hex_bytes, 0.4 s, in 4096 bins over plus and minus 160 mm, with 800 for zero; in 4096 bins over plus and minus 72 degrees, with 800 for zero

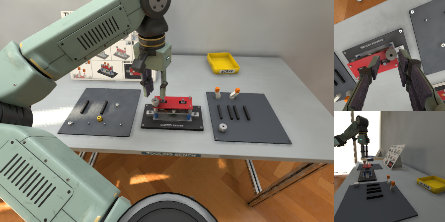R -35 317 381, 0 100 0, -91 0 41, 36. Base. Camera 1320, 0 73 68, 100 0 0

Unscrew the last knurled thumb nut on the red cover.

80981D8218057FF825B34800800800
